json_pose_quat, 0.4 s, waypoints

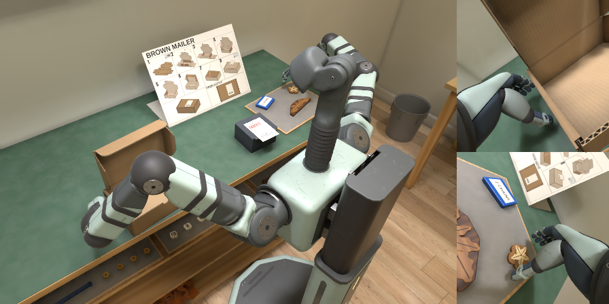R 514 -538 849, 0 0 -100, 91 42 0, 76, tips 12 -5 105, 18 84 105, 3 84 106, -11 84 102. L 458 410 846, 12 -36 -93, -98 8 -16, 66, tips 12 0 105, 17 -79 106, 3 -79 105, -11 -79 103. Base. Camera -259 632 1753, 51 -51 -70, -70 -72 1
{"right": {"position": [0.514, -0.538, 0.849], "rotation": [0.001, 0.537, 0.843, -0.001], "gripper": 0.076, "thumb": [0.012, -0.005, 0.105], "index": [0.018, 0.084, 0.105], "middle": [0.003, 0.084, 0.106], "ring": [-0.011, 0.084, 0.102]}, "left": {"position": [0.458, 0.410, 0.846], "rotation": [0.075, 0.654, -0.731, 0.178], "gripper": 0.066, "thumb": [0.012, 0.000, 0.105], "index": [0.017, -0.079, 0.106], "middle": [0.003, -0.079, 0.105], "ring": [-0.011, -0.079, 0.103]}, "base": [0.000, 0.000, 0.000]}

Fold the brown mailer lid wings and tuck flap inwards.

{"right": {"position": [0.516, -0.541, 0.847], "rotation": [0.004, 0.538, 0.843, -0.001]}, "left": {"position": [0.472, 0.352, 0.847], "rotation": [0.076, 0.636, -0.748, 0.176], "index": [0.018, -0.078, 0.105], "ring": [-0.010, -0.079, 0.103]}}
